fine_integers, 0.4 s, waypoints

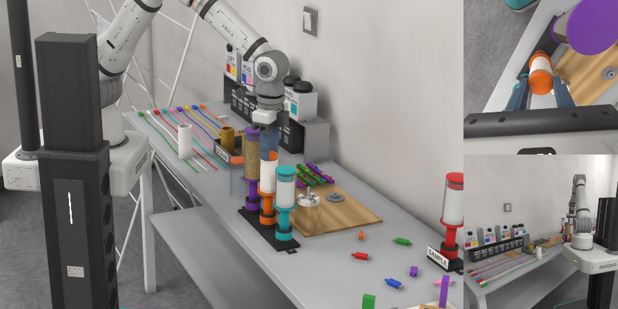R -133 -512 217, 0 0 -100, 94 -35 0, 39. Base. Camera -1940 -694 919, 92 14 -36, 15 -99 0
-13277,-51153,21664,-25810,-17888,-99,3870,0,0,0

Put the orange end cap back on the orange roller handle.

-13210,-51157,21943,-25834,-17912,-160,5270,12,-1,2
